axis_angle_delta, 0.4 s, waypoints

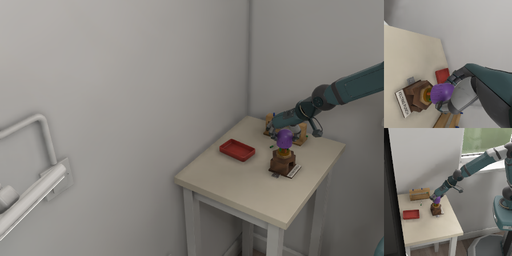R 577 73 132, 25 -33 -91, 79 61 0, 44, tips 15 16 124, 21 74 125, 4 75 125. Camera -292 991 923, 72 -46 -51, -56 -82 -5

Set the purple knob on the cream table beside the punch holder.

position: -4.0 9.7 -0.4; rotation: 0.00 -0.01 1.00 11.7; gripper: 2.9; thumb: 0.1 1.6 -0.3; index: 0.0 -1.0 -0.2; middle: 0.0 -0.6 -0.2
